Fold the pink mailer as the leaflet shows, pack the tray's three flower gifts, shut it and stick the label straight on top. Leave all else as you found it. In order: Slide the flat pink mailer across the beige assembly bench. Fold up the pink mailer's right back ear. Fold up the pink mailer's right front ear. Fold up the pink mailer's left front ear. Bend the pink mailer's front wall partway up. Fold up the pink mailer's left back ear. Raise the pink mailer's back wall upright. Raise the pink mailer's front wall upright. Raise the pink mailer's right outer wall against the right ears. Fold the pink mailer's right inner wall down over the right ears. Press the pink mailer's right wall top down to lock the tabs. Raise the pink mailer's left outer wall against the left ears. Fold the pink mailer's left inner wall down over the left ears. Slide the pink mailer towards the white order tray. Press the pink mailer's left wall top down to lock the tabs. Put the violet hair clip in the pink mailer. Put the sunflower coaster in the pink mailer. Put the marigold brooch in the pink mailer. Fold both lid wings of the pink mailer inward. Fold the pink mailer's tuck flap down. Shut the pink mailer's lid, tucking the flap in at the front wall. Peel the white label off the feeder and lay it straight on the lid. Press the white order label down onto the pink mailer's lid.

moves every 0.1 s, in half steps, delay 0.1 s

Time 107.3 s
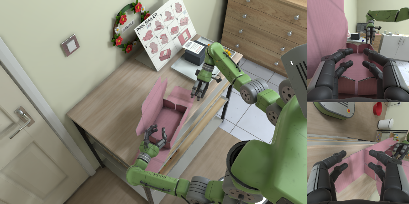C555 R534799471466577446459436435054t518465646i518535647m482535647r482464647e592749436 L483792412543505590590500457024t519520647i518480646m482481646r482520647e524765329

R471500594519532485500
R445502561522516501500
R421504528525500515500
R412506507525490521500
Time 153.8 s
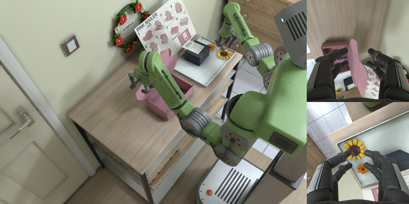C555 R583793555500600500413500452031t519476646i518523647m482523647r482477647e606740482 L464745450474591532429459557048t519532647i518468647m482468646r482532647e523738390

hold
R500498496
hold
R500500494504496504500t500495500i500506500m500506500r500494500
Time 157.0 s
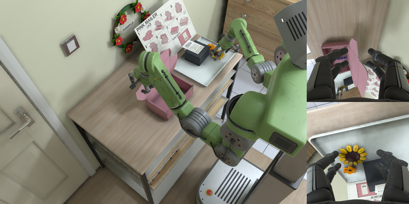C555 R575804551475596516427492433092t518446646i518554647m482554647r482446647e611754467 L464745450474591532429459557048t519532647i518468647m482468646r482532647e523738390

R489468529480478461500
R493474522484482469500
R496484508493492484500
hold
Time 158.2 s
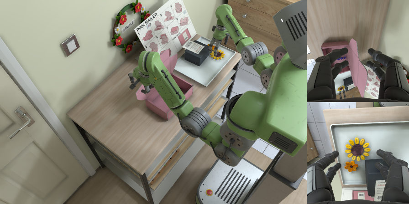C555 R573797557500600501436501423092t518446646i518554647m482554647r482446647e601741484 L464746450474591532429460557048t519532647i518468647m482468646r482532647e523738390

R504518496t500498501i500502500m500502500r500498500e500498500
R504540496498500502500t500498501
R504550496t500498500m500502500
R502548498
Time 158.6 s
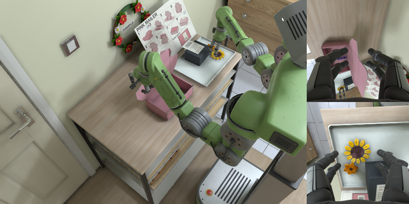C555 R574801556500600500436500423095t518444647i518555647m482555647r482445647e601742484 L464745450474591533429459557048t519532647i518468647m482468646r482532647e524738390

R500542498
R500532496
R500518496
hold
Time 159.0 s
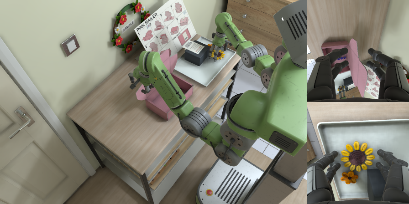C555 R574811557500600500436499423096t518443647i518556647m482556647r482444647e602746484 L464746450474591532429459557048t519532647i518468647m482468646r482532647e524738390

R500504496500500500500r500499500
hold
Rt500504500i500499500m500498500r500502500
Rt500510500i500493500m500493500r500508500
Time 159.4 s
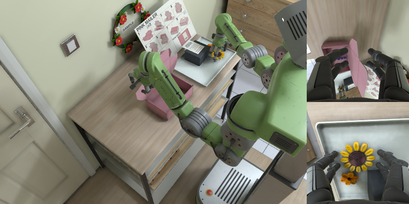C555 R574811557500600500436500423096t518444647i518555647m482556647r482444647e602746484 L464745450474591532429459557048t519532647i518468647m482468646r482532647e524738390

Rt500512500i500489500m500489500r500512500
Rm500489500r500512500
Rt500499500i500488500m500501500r500512500
Rt500494500i500488500r500513500
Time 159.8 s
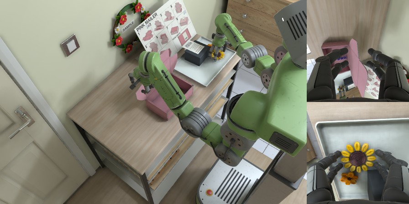C555 R574811557500600500436500423082t518452647i518550647m482550647r482451646e601746484 L464746450474591532429459557048t519532647i518468647m482468646r482532647e524738390

Rt500497500i500498500m500498500r500502500
Rt500502500i500493500m500491500r500508500
Rt500508500i500488500m500485500r500513500
Rt500509500i500485500m500484500r500516500
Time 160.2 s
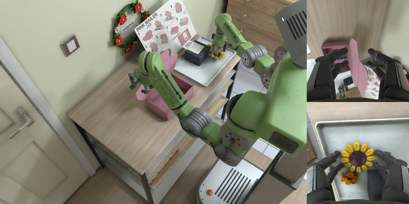C555 R574811557499600500436500423082t518450647i518548646m482549647r482452646e601746484 L464745450474591532429459557048t519532647i518468647m482468646r482532647e524738390

hold
Rm500487499
R504500496r500515499
R502488496
R502468498i500489499r500515499
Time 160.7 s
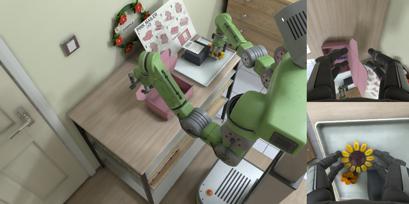C555 R574811556499600500436500423076t518453647i518545647m482545647r482454647e602746484 L464746450474591532429459557048t519532647i518468647m482468646r482532647e524738390

R502442498i500490499
R502424498
R500414496i500491500
R500414496
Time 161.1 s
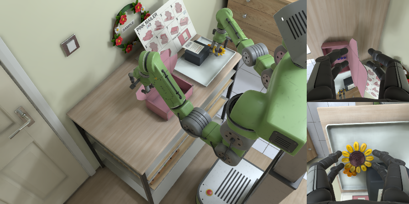C555 R574800557500600500436500423074t518454647i518543647m482544646r482455646e602742484 L464745450474591532429460557048t519532647i518468647m482468646r482532647e524738390

R500446498
hold
R502498498
hold
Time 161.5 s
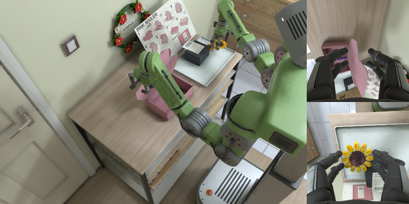C555 R574789556500600500436500423073t518454647i518543647m482544646r482455646e601736484 L464745450474591532429459557048t519532647i518468647m482468646r482532647e524738390

R495498490500502500500
R466496458500508500500
R434494423500516500500m500491500
R419494408500518500500
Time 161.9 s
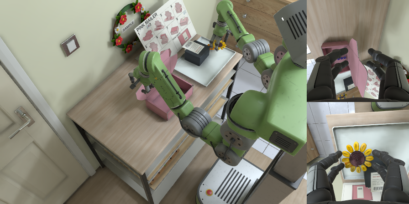C555 R571789553500600500434500425073t518454647i518543647m482544646r482456646e601736482 L464745450474591532429460557048t519532647i518468647m482468646r482532647e524738390

R417494404500518500500
R417496404498520500500
R419496406498520500500
R419496408498520500500e476508463 Le498498502
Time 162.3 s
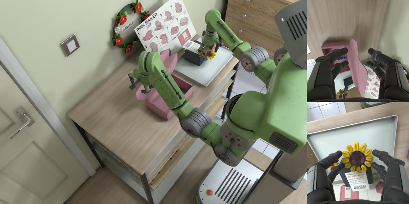C555 R553788533500600501424501435073t518454647i518543647m482544647r482456647e597736469 L464746450474591532429460557048t519532647i518468647m482468646r482532647e524738390

R419496406498518500500e474510469
R417496404498518500500
R417494406498520502500
R419496406498520502500
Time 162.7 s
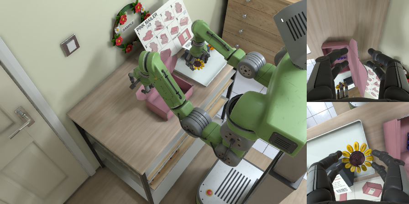C555 R535787513500600501416501446073t518454647i518543647m482544647r482456647e591736461 L464745450474591532429459557048t519532647i518468647m482468646r482532647e524738390

R419494406498518500500
R419494406498518500500
R419496408498520502500
R419496408500520502500
